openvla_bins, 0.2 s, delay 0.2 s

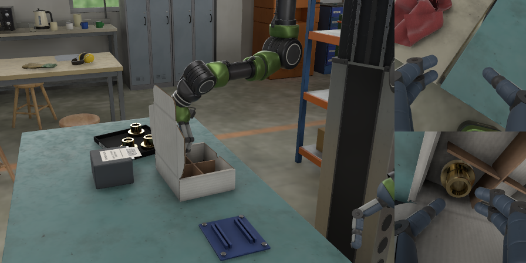R -73 59 1201, -9 99 10, 84 13 -53, 40, tips 0 -29 145, 12 28 147, -12 27 147. L 329 216 725, -49 85 -20, -73 -28 63, 62, tips 0 40 145, 12 -39 147, -12 -39 147. Base. Camera 562, -1 -93 -36

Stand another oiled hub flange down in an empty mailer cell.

128 128 129 128 128 128 83 128 128 128 128 128 128 128 128 128 128 128 128 128 128 128 126 128 128 128 128 128 128 128 128 128 128 128 128
